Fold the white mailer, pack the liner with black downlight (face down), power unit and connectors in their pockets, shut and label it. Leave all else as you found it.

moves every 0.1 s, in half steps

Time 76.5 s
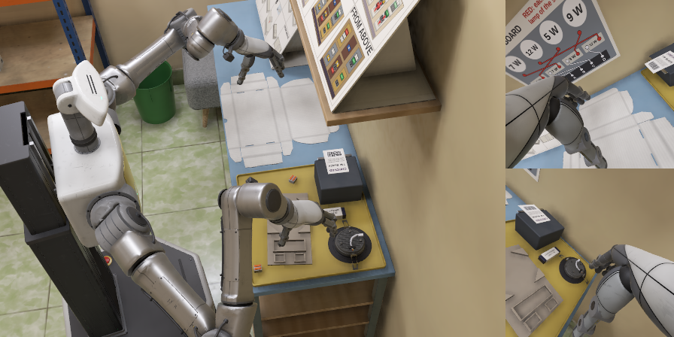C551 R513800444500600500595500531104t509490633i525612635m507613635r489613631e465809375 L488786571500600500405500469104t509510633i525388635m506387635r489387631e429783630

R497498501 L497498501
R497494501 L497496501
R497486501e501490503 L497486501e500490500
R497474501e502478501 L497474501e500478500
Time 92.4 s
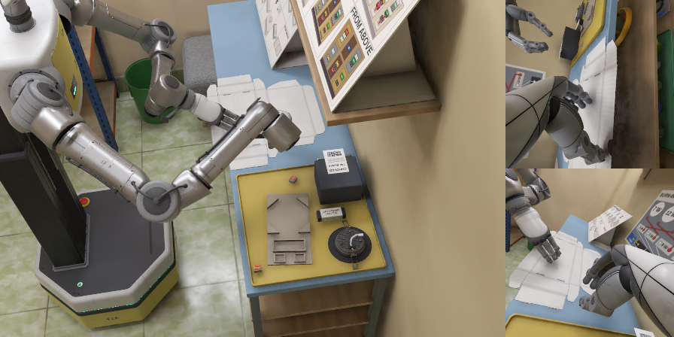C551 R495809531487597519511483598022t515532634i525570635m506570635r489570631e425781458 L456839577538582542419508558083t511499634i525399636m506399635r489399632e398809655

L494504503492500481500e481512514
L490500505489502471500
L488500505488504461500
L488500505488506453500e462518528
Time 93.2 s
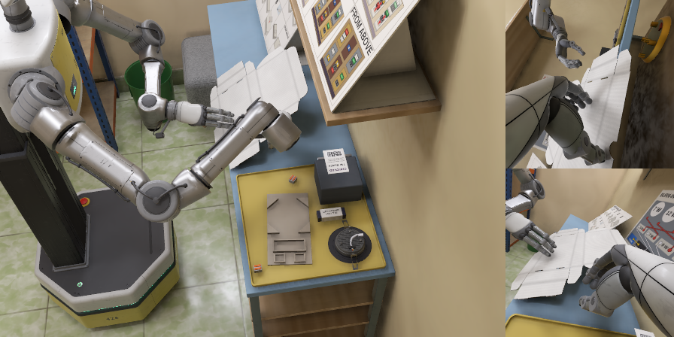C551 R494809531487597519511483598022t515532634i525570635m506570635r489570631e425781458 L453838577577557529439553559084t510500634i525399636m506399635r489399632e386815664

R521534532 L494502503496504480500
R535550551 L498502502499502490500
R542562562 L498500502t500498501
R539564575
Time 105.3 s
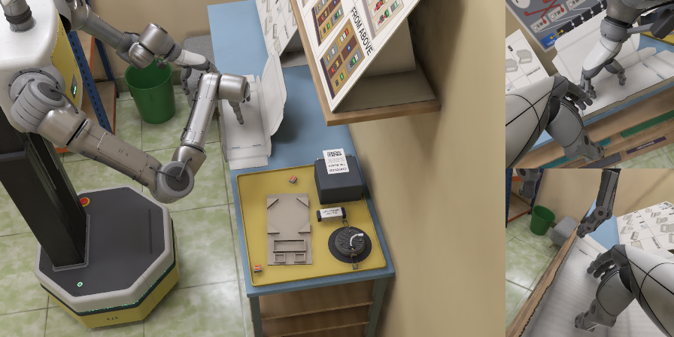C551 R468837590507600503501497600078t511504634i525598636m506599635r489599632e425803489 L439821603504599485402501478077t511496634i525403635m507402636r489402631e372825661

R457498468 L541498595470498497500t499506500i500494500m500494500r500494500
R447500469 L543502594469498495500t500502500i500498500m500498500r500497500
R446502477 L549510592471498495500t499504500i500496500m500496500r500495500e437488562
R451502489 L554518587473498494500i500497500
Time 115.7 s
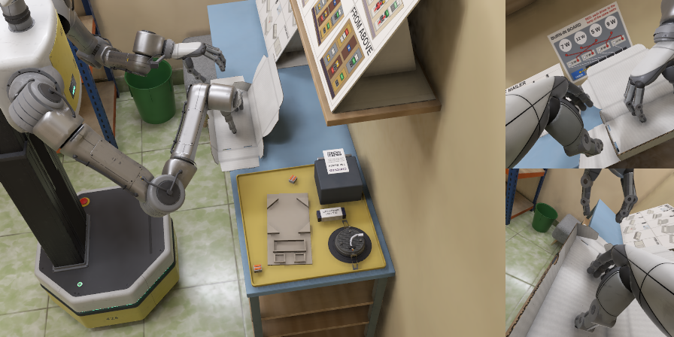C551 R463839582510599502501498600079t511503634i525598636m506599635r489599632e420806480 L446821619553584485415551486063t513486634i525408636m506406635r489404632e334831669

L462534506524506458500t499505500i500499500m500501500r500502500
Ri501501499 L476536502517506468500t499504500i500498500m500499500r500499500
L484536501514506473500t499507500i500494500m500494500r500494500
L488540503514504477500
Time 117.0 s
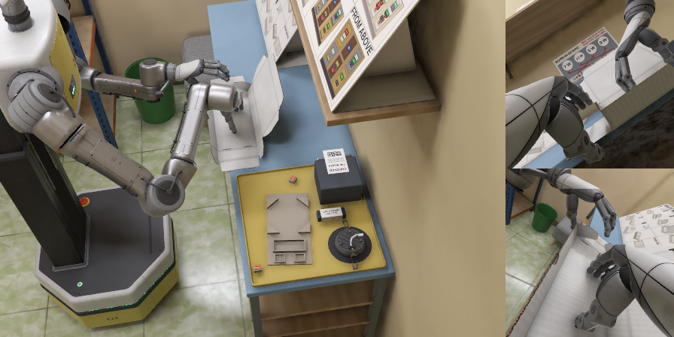C551 R463839582510599502501498600079t511504634i525599636m506599635r489599632e420806480 L449837621577564497436577503079t511497634i524402636m506402635r489401632e313838649

hold
L500496500
L500484500
L500470502500502500500
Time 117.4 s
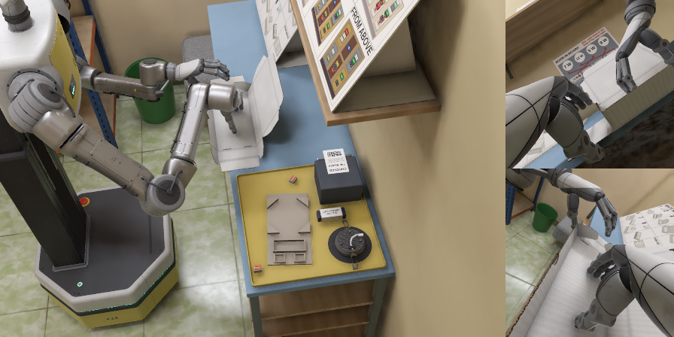C551 R463839582510599502501498600079t511504634i525599636m506599635r489599632e420806481 L449835622577564497436577503079t511497634i524402636m506402635r489401632e314837651

L502468500500510502500
L506474495501520506500
L509478491501528508500t500498500
Ri501500500 L511478489503534510500t501496500
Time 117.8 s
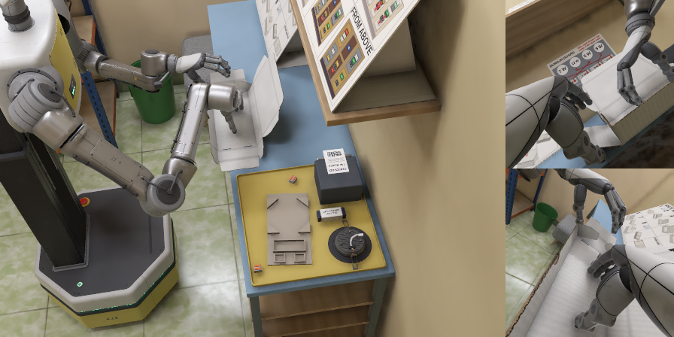C551 R463839582511599502501498600079t511504634i524599636m506599635r489599632e420806481 L450831621574566490434575509081t510500634i524402636m506402635r489401632e321831668

Rt501504501 L513478485503536510500
Rt501504500 L512482483505536512500t501495500
Ri501499499 L510484479505536512500t501495500
L510486479505536510500
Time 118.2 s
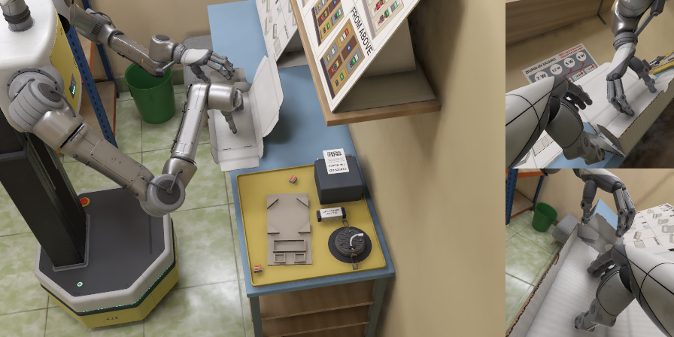C551 R463839582511599502501498600080t511503634i524599635m506599635r489599632e420806481 L452827616563573472434569530079t511497633i524402636m506402635r489401632e335816690

L510488475505538510500
L510490473505538510500
Ri501500501 L510492473507536509500t500497501
L509496471507536509500
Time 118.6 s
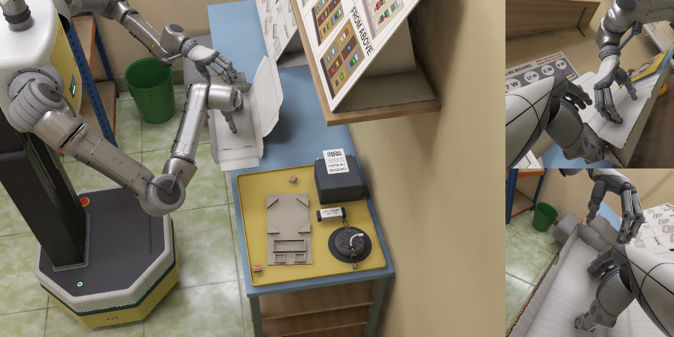C551 R463839582511599502501498600080t511503634i525599635m506599635r489599632e420806481 L454826611549578460440563549078t511496633i524402636m506402635r489401632e351799702

Rt501505501 L509500471507536509500
L506500475507532507500
L500498496500504502500
L494496519493472495500
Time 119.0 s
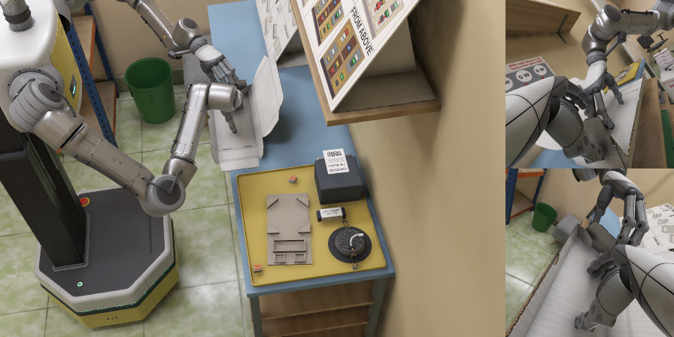C551 R463839582510599502501498600079t511503634i525598635m506599635r489599632e420806481 L455826607539581456447559561078t511496634i524402636m506402635r489401632e362787705

L485500534489450489500
R496512498 L482506540489442485500e370640436
R496504498 L482514540490438483500e365646404
R498496496 L481518538490440483500t500501500e370640376
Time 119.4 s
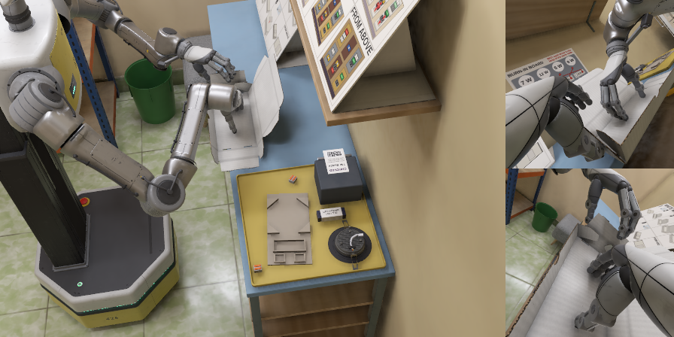C551 R463839582510599502501498600079t511504634i525599635m506599635r489599632e420806480 L453826615560574468435568534076t511494634i524402636m506402635r489401632e339812694

R498486496i500499500 L479516536495450486500e391606384
R496474496i499500500 L475508532497464492500t500500499m500502500r500501500e420562417
R491446487502500498500t500498500 L476496522502480500500t500501500i500499500m500501500r500503500e466512479
R484422475502502496500t499495499i500501500m500501500r500501500 L477486510505492510500t500493500i500504500m500503500r500506500e507474535
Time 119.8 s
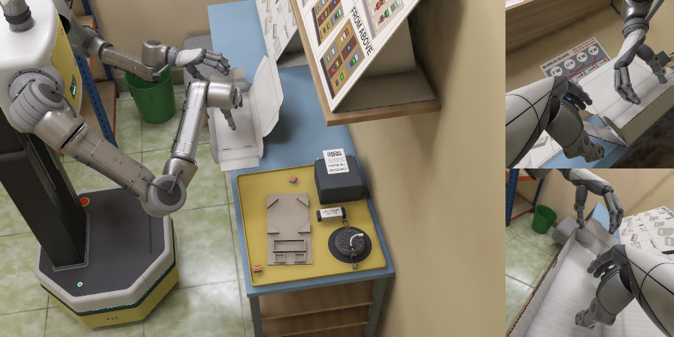C551 R462835582510599503501497600075t511507634i525599635m506599635r489599632e421804479 L449828622570569483432572516076t511494634i524402636m506402635r489402632e323825679

R484418457504518502500i500501500m500502500 L476478502508502521500t500498500i501500500m500501500r500500499e543440578
R487430443511536509500t499496500i500501500 L476472496513510527500t501497500i500503500m500504500r500501500e569414596
R492458438513550515500t499496500i500503500m500503500r500503500 L483470486523526526500t500498500i500504500m500505500r500503500
R496482440516558519500t500499500i500501500m500501500r500501500 L492468475528542525500t500499500i500504500m500503500r500502500
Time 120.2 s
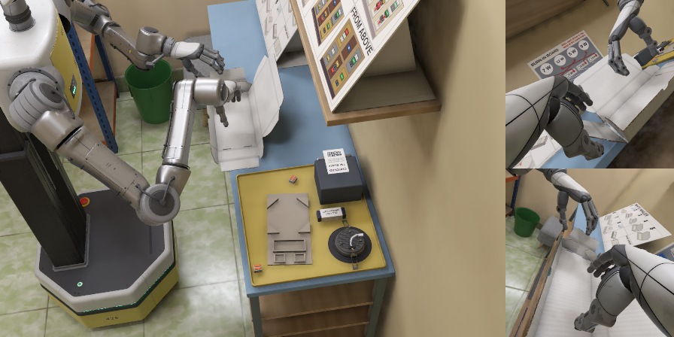C551 R460819571507599507523491597083t510501634i525600636m507601635r489601632e417803469 L444823621556581485423558527068t512491634i525405636m506407635r489406631e335809697

R501498442516562521500t499497500i500504500m500504500r500504500 L501472470530550523500t500495500i500501500
R501500442516562519500t500498500i500502500m500502500r500502500e438546480 L507474469530552519500t500493500i500501500m500501500
R499500444516560519500t499495500i500505500m500505500r500505500e439546488 L509474467530554517500t500496500m500501500
R497502444516560519500t500498500i500502500m500502500r500502500 L511472465530554517500t499502500i500500499m500499500
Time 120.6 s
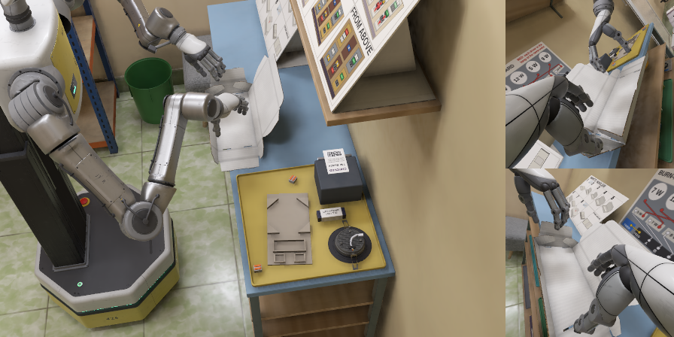C551 R460818560498598518564487576091t510498634i525604636m507604635r489605632e405812464 L444819615538592488433537565061t513485634i525407636m506408635r489406631e359779710

R499502442516560519500t499496500i500504500m500504500r500504500 L512474461528554518500t498509500i500496500m500495500r500497500
R499502444516558519500t500498500i500502500m500502500 L514478459526550518500t499505500i500501500m500499500r500501500
R500502454513548515500t500497500i500503500m500503500r500504500 L516484458522542516500t499505500i500498500m500498500r500498500
R501504466509538511500m500502500 L518492460517532512500i500498500m500498500r500498500
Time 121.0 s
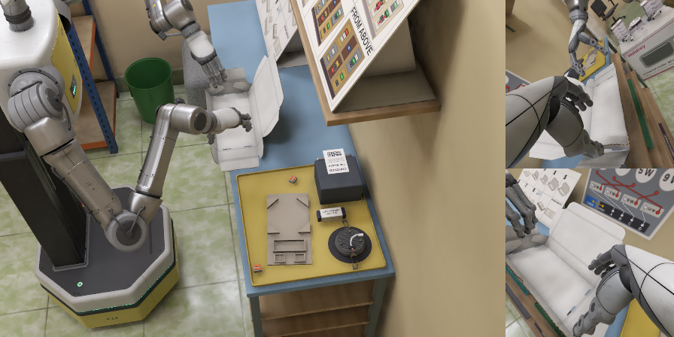C551 R461819549495595531590491543099t509494634i525609635m507608635r489609632e394819463 L447816607524597495457515589069t512492634i525407635m506406635r489406631e382753707

R499504472507532511500t500498500i500502500m500503500r500502499 L518496460513526511500t499505500i500495500m500496500r500495500
R501506472507532511500r500502499 L520500458513524509500r500497500
R507514465509540513500t500498500i500502500m500503500r500503500 L533516441509518507500m500498500
R516524460511544513500 L547536425505510508500
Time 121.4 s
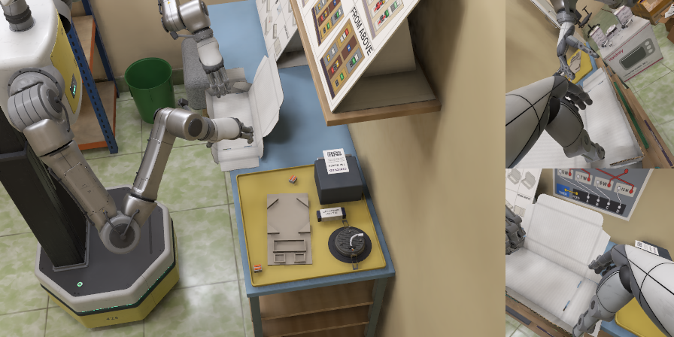C551 R461820544495593536597496523103t509492634i525611635m507611636r489612631e388823465 L451816600517598500471505596078t511496634i525402636m506402635r489401631e398744696

R528536473509532509500t500499500 L548560431501502508500
R535542491 L540572450499500506500
R522528502500504500500t500499500 L526572474498500504500
Rt500499500 L515558489
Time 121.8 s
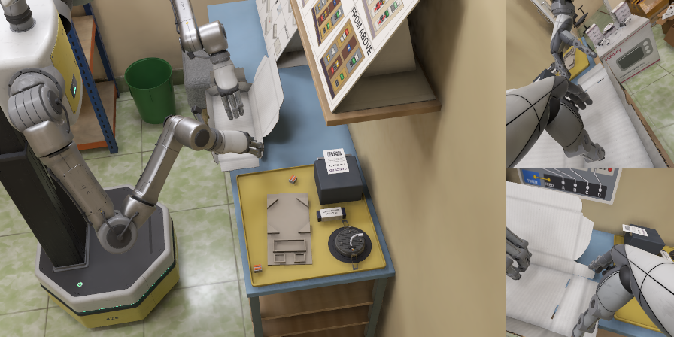C551 R468828540497591542600502504104t509491633i525610636m507612636r489614632e386826468 L461831588511599500473503596078t511497634i525402636m506402635r489401631e409752684

L504536498
hold
L498500500500498500500
hold
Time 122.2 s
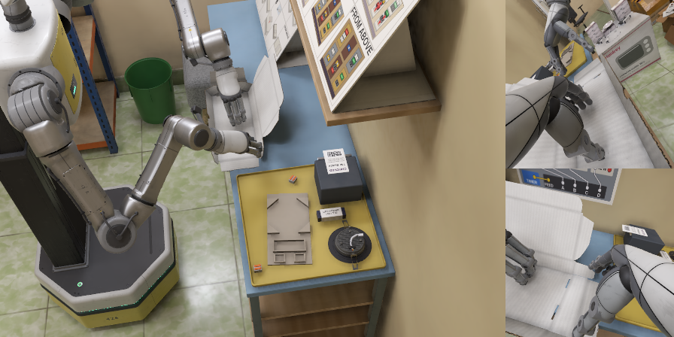C551 R468828540497591542600501504104t509490633i525610636m507612636r489614632e385826468 L462836587511599500473503596078t511497634i525402636m506402635r489401631e409756683

hold
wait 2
L496498502
R498498502
L496498500
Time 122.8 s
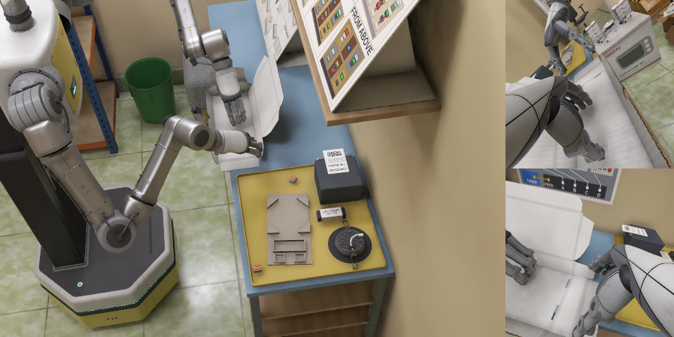C551 R468828540497591542600501504104t509490633i525610636m507612636r489614632e385826468 L462836587510599500473503596078t511497634i525402636m506402635r489401631e409756683

hold
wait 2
Rt500499500i500504499 L498498500
Rt499492497i500513495m500506497r500502499
Rt498482491i500521488m500514491r500511494
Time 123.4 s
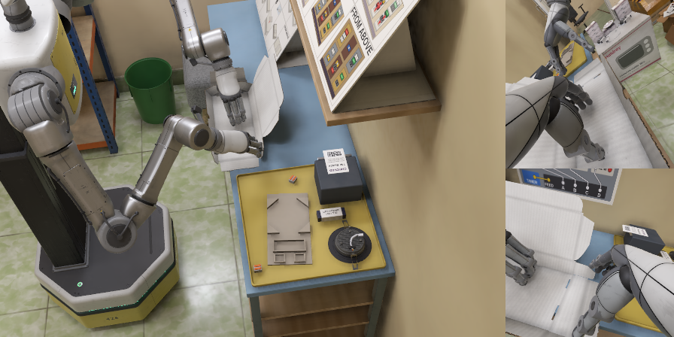C551 R468828540497591542600501504104t508487632i525615634m507614635r489614631e385826468 L462836587510599500473503596078t511497634i525402636m506402635r489401631e409756683

Rt498477486i500524482m500523484r500521486
Rt498480485i500519483m500521483r500522484
Rt499488490i500509490r500518484
Ri500505494m500508492r500509490
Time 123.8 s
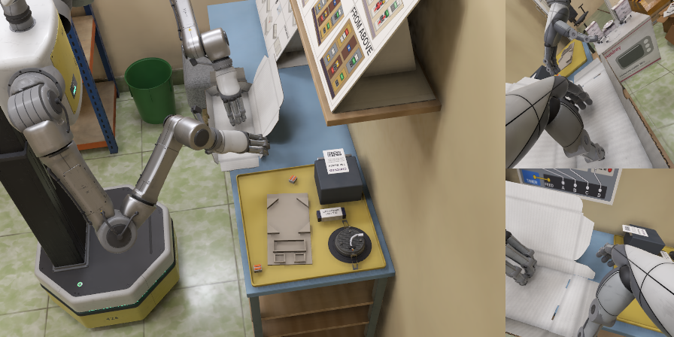C551 R468828540497591542600501504104t506463616i525640615m507638616r488638614e385826468 L462836587510599500473503596078t511497634i525402636m506402635r489401631e409756683

Rr500505494
hold
R496504504 L498504500
R495516511 L498512502500502500500
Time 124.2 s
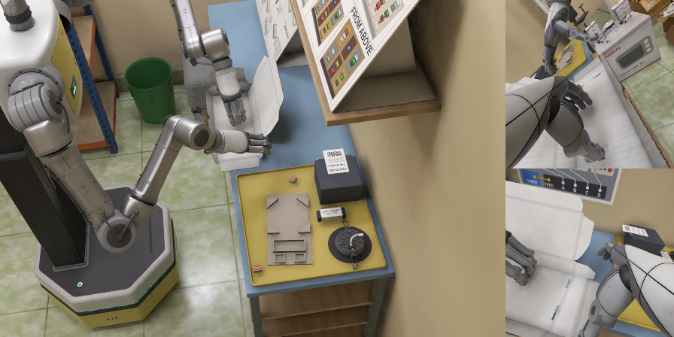C551 R468828541497591542600501504104t506461615i525642612m507643612r488643608e385826468 L462836587510599500473503596078t511497634i525402636m506402635r489401631e409756683

R492528517i500499501m500499501r500499501 L500520502
R492538521500500502500 L500522502
R494538523 L500518502
R498536520 L498514502
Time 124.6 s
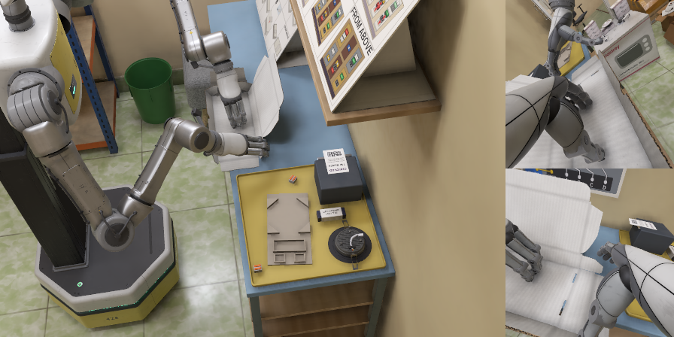C551 R467835544497591542600502504104t506461615i525641613m507642613r488642609e382829471 L462839587511599501473502596079t511497634i525402635m506402635r489401631e410758682

R499526514t500501501i500497503m500497503r500497503 L498514504498502500500
R501510506500502498500t500503502i500495505m500495505r500495505 Lt500495500i500503500m500502500
R500502500t501507505i500499501m499500500r500495505 Lt500490501i500505501m500503500
R500502500t501509509m500501498r500495505 Lt500489501i500507501
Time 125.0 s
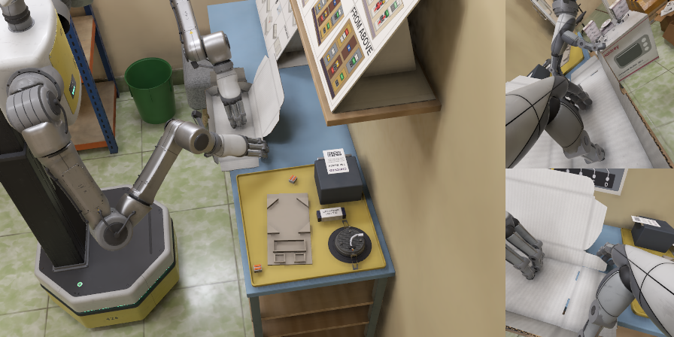C551 R467838546498591542600501503104t506461614i526640615m507640616r488639613e381830472 L462839588510599501474502597079t511497634i524402635m506403635r489401631e410757682

R500502500500502500500t501511510r500493506 Lt500491501i500505501m500501500
R502500500t501509508 Lt500492500i500505500
R502500500500502498500t500506503i499491507m500493506r500496503 Lt500491500i500505500
R502498500500502496500t499503499 Lt500490500
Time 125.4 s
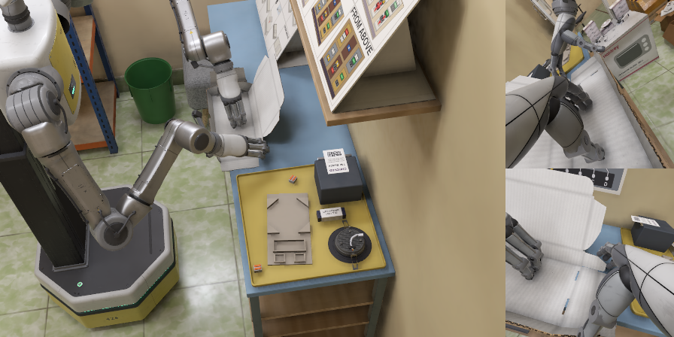C551 R467837545497591542600502503104t506467621i525641614m507641614r489631619e381830472 L462839588510599501474502597077t511497634i524402636m506404635r489401631e410757682

R500496498500504496500t499503500 Lt500492500i500504500
R498496496t500507503i500495504m500497503r500498502 Lt500494500i500503500m500499500
R498494496500502500500t500507504m500498502 Lt500495500
R500492498500502502500t499507504m500498502r500498502 Lt500496500i500502500m500498500
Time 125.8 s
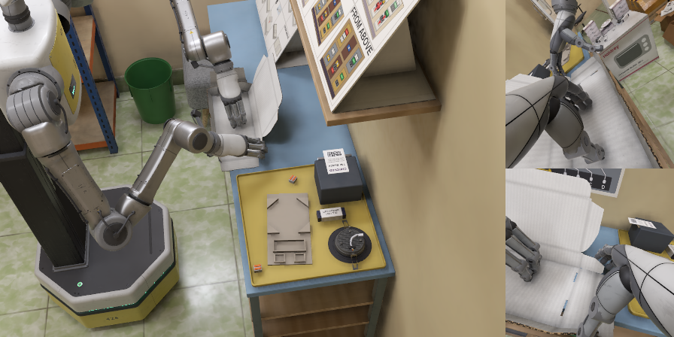C551 R467836545499591542600500501104t507470621i525634620m507633621r489629621e381830472 L462839588510599501474502597078t511497634i524402635m506404635r489401631e410757682

R500490498500502504500t499505503m500498502r500498501 Lt500497501
R500488500500502504500t499503502i499497502
R498488504498502504500t499500500i500495503r500499501 Lt500498501i500501501
R499490508498502504500t499500500m500499501r500499501 Lt500498500
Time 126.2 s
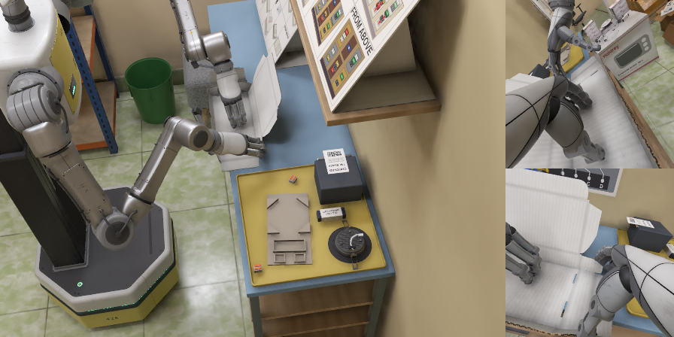C551 R467834545498591542600503500104t507474624i525630622m507631623r489627623e383830473 L462839588510599501474502596078t511497634i524402635m506402635r489401631e410757682

R499490510498502504500t499501500i500496502m500498501r500499501
R499490512500502504500t499503501i500497502 L498514502t500495500i500502500
R498492518500502504500t499495499i500502500m500499501r500498501 Lt500494501m500501500
R497492528500502504500t500499502i500500502m500497504r500495503 Lt500496501
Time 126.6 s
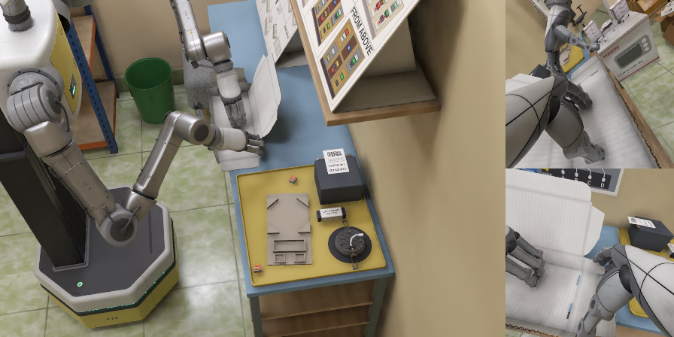C551 R466832547496591542600506498104t507475624i525627625m507630624r489626624e385829476 L462839588510599500474502597078t511497634i524402636m506402635r489401631e410757682

R495492535t500503502i500496504m500493506r500492505 Lt500496500i500501500m501500500
R495496537t501509503i500491506m500490507r500490506 Lt500497500m500499500
R495500537t501510504i500489507m500489507r500489505
R497502532500498498500t501510505i500489507m500489506r500489503
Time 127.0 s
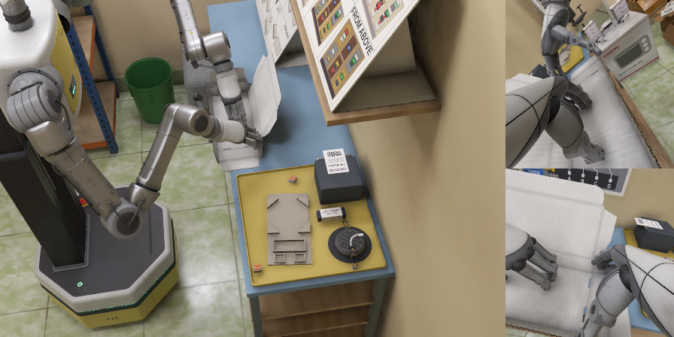C551 R465832554495591542600507498104t508479627i525622630m507621631r489616629e388830481 L462839588510599500474502597078t511497634i524402635m507402635r489401631e410757682

R499504528t501508505i500489505m500489504r500489501 Lt500498500
R498506522500498498500t501505502i500488502m500489501r500495500 Li501500500
R498508516t500497498i500496501m500496500r500502500
R497508514500500496500t500505500i500491500m500492500r500501500
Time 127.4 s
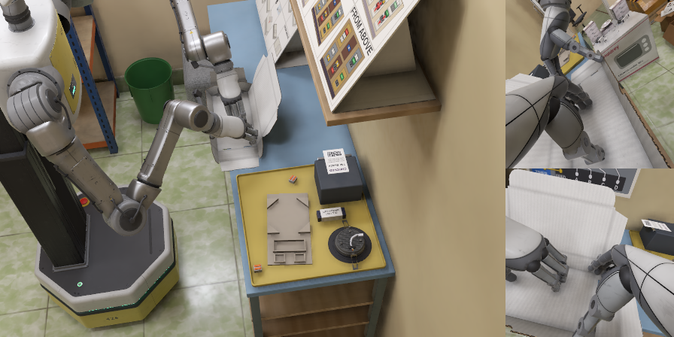C551 R465832559495591541600506499104t508483630i525606636m506607635r489605631e388831484 L462839588510599500474502597079t511497633i524402635m506402635r489401631e410757682

R499508512502500496500t499504500i500494500m500495500
R499506510502500496500t500506503i500499500m500501500r500502500
R501506506t500506504i500507500m500509500r500506500
R500504504500500498500t501509505i500510499m500510500r500506500 L498512502498500500500
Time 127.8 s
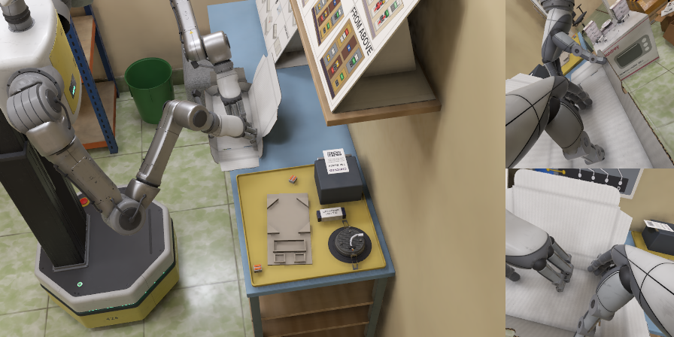C551 R465834561496591542600504500104t508480628i525603636m506605635r489608631e387831485 L462839588510599500474502596079t511497633i525402635m506402635r489401631e410757682

Rt502512506i500507499
Rt502516506
Rt502519507 Lt500499501
Rt503521507
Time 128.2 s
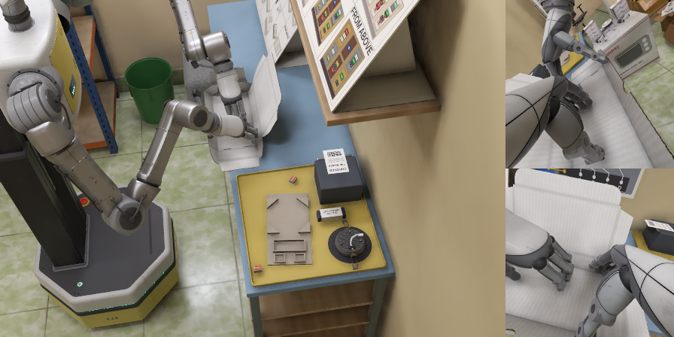C551 R464834561496591541600505500104t507478628i525612635m506613635r489613631e388831485 L462839588510599500474502596079t511497633i525402635m506402635r489401631e410757682

Rt503523507
Rt503524507
Rt504526508
Rt502515505m500499500r500499500 Lt500497500i500501500
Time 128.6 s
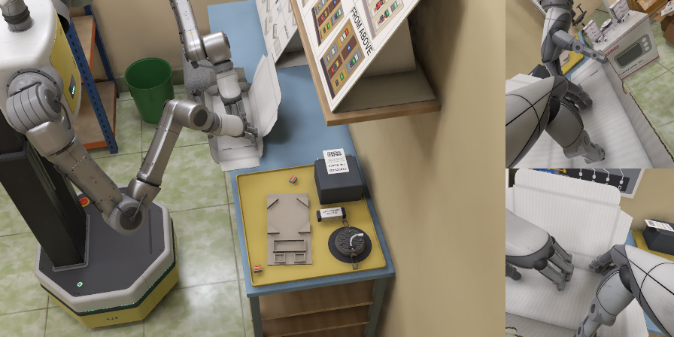C551 R464833561495591541600506500104t507480629i525612635m506613635r489613631e388831485 L462839588511599501474502596079t511497634i525402635m506402635r489401631e410757682

R504502500t499493496i500497500m500496500r500497500 Lt500496500
R504496498t501516505i500497501m500498500r500495500
R503486494502502498500t501518506i500497501m500499500 Lt500497500
R499476488500502500500t501518507
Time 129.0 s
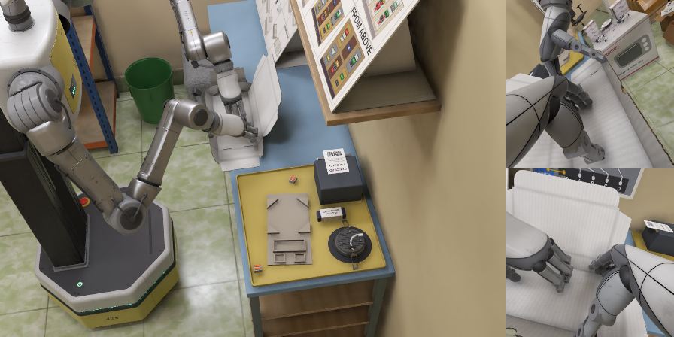C551 R465832561495591542600505500104t508483630i525610636m506610635r489608631e389831485 L462839588510599501474502596079t511497634i525401635m506402635r489401631e410757682

R500460482t501514504
R498440476500502498500t500510502i500498500m500498500r500498500 Lt500498501
R497434468506498499500t499507501i500497500e524482478
R496444458514494501500t499494499i500503499m500499500r500502500
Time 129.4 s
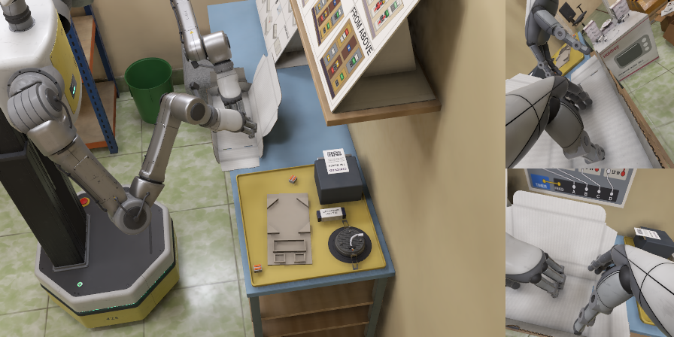C551 R465822556495590543600505499093t510499635i525606636m506609635r489606631e393828483 L462839588510599501474502596079t511497634i525402635m506402635r489401631e410757682

R500464458520492502500t499495499i500503499 Lt500499500
R501486464522492500500t499496499i499500500m500499500
R501500470520492500500t499499500i500499500m500499500r500502500 Lt500498500
R502506474520492500500m500501500r500501500
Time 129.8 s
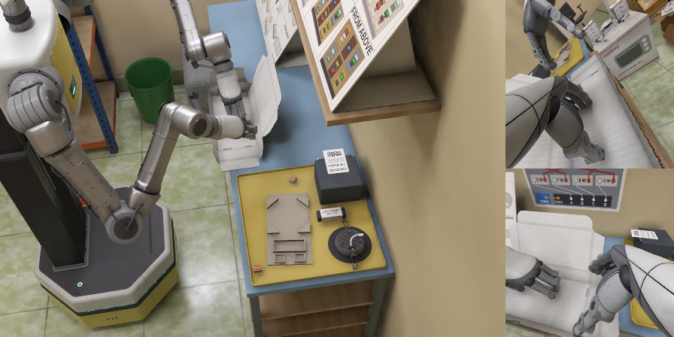C551 R465817549492583555600506506098t509494634i524608636m506608635r489610631e388828476 L462839588510599501474502596079t511497634i525402635m506402635r489401631e410757682

R502510474520492500500t499496499i500505499m500505500r500504499
R500512474520492500500t499495498m500502500r500501500
R500512476520492500500i500504499m500504500r500504500 Li500500501
R502510476520492500500t500497499i500502499m500502500r500502500
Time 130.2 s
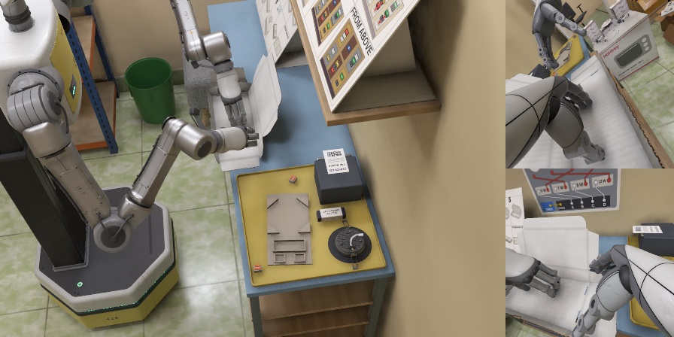C551 R465819544488575565599505512104t509489633i524613635m506611635r489612631e381829471 L462839588510599501474502596079t511497634i525402635m506402635r489401631e410757682

R502510476520492500500t500496498i500504498m500505498r500505498
R502510476520492500500m500501499r500501499
R502512476520492500500m500503498r500503498 Lt500497501i500501500
R502512476520492500500t499494497i500508495m500509494r500509494 Lt500496501
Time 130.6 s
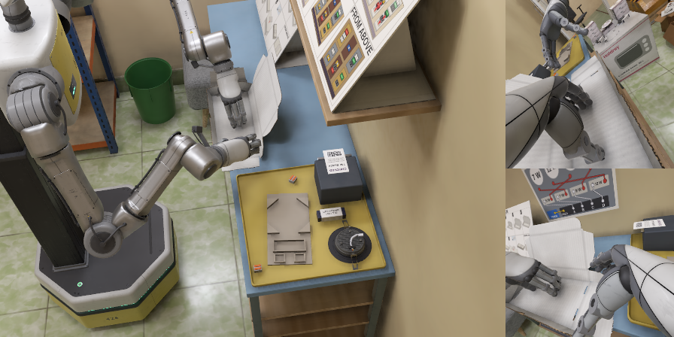C551 R465821539482564575598503520104t508484630i525616633m506615634r489616630e376830467 L462839588510599500474503596079t511497634i525402636m506402635r489401631e410757682

R502512476518492500500t499489495i500512492m500511492r500511493 Lt500495501m500501500
R502510478518492500500t499489495i500509494m500508495r500508495 L498514502t500492500i500503500
R502508482516494501500i500506496m500506496r500506496 Lt501487500i500506500m500503500
R501508484514496501500t499494496i500506495m500507495r500507495 Lt501487500
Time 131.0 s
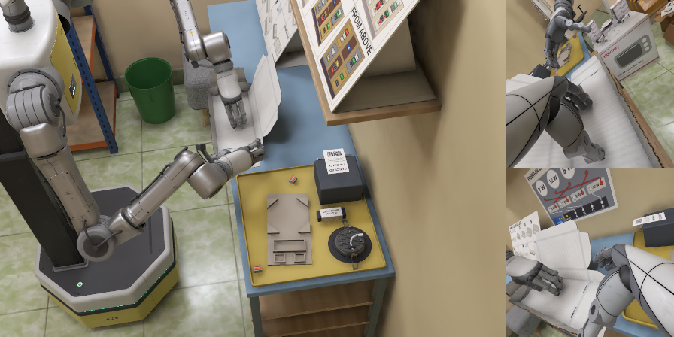C551 R466822535478554581597501526104t507474626i525627626m507626627r489627623e374829464 L462839588510599500474502596078t511497634i525402636m506403635r489401631e410757682

R499506490508496501500t500494494i500508493m500510492r500507494 Lt500489500i500505500m500501500
R500502496504498500500t499491492i500510491m500510491r500510491 Lt500492500i500503500m500499500
Rt499487490i500508492m500509492r500509492 Lt500495500i500502500m500498500
Rt499489491i500505495r500506494 Lt500496500i500501500
